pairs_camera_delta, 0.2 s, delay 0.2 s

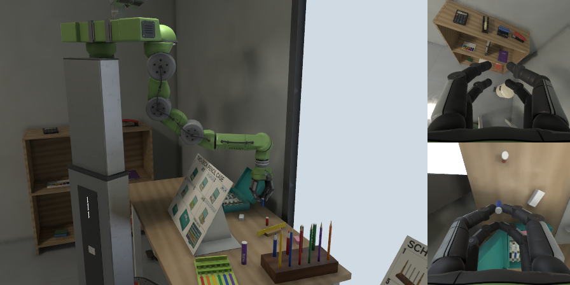R 212 247 1686, 1 97 24, -96 7 -27, 7, tips 19 -11 146, 18 12 146, -18 6 145, -18 -6 145. L -664 -388 2263, -22 48 85, 84 -35 42, 25, tips 18 21 147, 18 -20 147, -18 -20 147, -18 20 147. Base. Camera 1489, 0 -97 -24

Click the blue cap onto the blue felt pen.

R: position x=-3 y=-19 z=-97 rotation rx=-0.2 ry=-4.1 rz=-0.5 grip=-7 thumb thumb_x=+0 thumb_y=+10 thumb_z=-4 index index_x=+0 index_y=-14 index_z=-6 middle middle_x=+0 middle_y=-12 middle_z=-6 ring ring_x=+0 ring_y=+12 ring_z=-6 | L: position x=+0 y=+0 z=+0 rotation rx=+0.1 ry=+0.0 rz=+0.1 grip=+1 thumb thumb_x=+0 thumb_y=+0 thumb_z=+0 index index_x=+0 index_y=+0 index_z=+0 middle middle_x=+0 middle_y=+0 middle_z=+0 ring ring_x=+0 ring_y=+0 ring_z=+0 | base forward=+0 left=+0 turn_left=+0.0
